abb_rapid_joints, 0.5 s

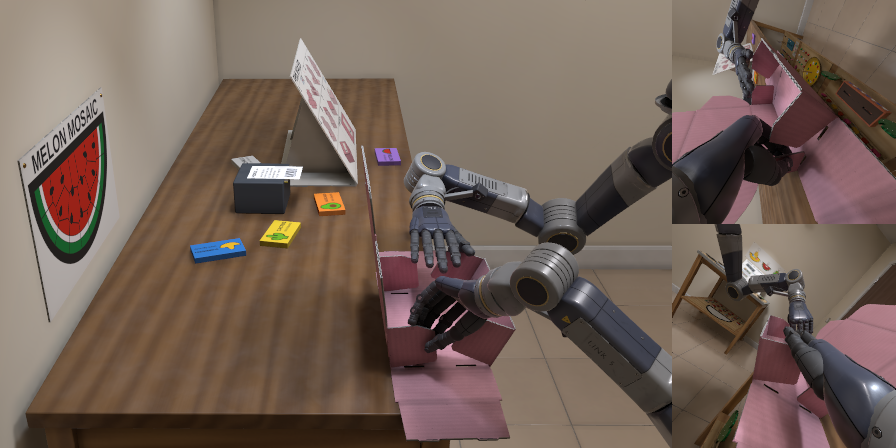R joints 32 45 -31 70 92 -98 -73, 510 -117 807, 0 52 -85, -1 85 52, 28, tips 55 104 75, 27 144 96, 4 150 106, -17 145 97, -40 120 89. L joints 39 45 -51 101 56 -75 -67, 553 111 826, 62 3 -78, -5 100 0, 0, tips 15 -42 123, 20 -55 124, 4 -55 125, -13 -56 122, -28 -54 109. Torso joints 414. Base. Camera 680 1062 1464, 1 -91 -42, -100 -1 -1
T_ROB_R: MoveAbsJ [31.5,45.2,-30.8,69.8,92.3,-98.0,-72.9], vmax, fine, tool0;
T_ROB_R: g_MoveTo 28.2;
T_ROB_R: Set_thumb [55.0,103.7,74.6];
T_ROB_R: Set_index [26.9,143.9,96.5];
T_ROB_R: Set_middle [4.4,150.1,106.3];
T_ROB_R: Set_ring [-17.4,145.2,97.5];
T_ROB_R: Set_little [-39.6,119.9,89.0];
T_ROB_L: MoveAbsJ [38.5,45.1,-51.0,101.4,56.0,-75.4,-67.5], vmax, fine, tool0;
T_ROB_L: g_MoveTo 0.0;
T_ROB_L: Set_thumb [15.3,-42.2,122.5];
T_ROB_L: Set_index [19.9,-55.3,124.1];
T_ROB_L: Set_middle [3.6,-55.5,124.8];
T_ROB_L: Set_ring [-12.8,-55.6,121.5];
T_ROB_L: Set_little [-28.1,-53.5,109.5];
Set_torso [413.9];
Set_base [0.0,0.0,0.0];

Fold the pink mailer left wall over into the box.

T_ROB_R: MoveAbsJ [28.8,48.1,-30.5,61.8,92.0,-96.7,-77.4], vmax, fine, tool0;
T_ROB_R: Set_thumb [55.9,103.9,74.4];
T_ROB_R: Set_index [26.8,143.1,97.1];
T_ROB_R: Set_middle [4.4,153.3,102.1];
T_ROB_R: Set_ring [-17.6,144.8,97.7];
T_ROB_R: Set_little [-40.0,122.7,85.3];
T_ROB_L: MoveAbsJ [38.4,45.1,-51.0,100.8,56.0,-75.4,-67.5], vmax, fine, tool0;
T_ROB_L: Set_thumb [20.9,-57.0,116.5];
T_ROB_L: Set_index [19.9,-48.0,121.2];
T_ROB_L: Set_middle [4.2,-50.7,122.6];
T_ROB_L: Set_ring [-12.3,-53.2,121.2];
T_ROB_L: Set_little [-28.0,-53.4,109.5];
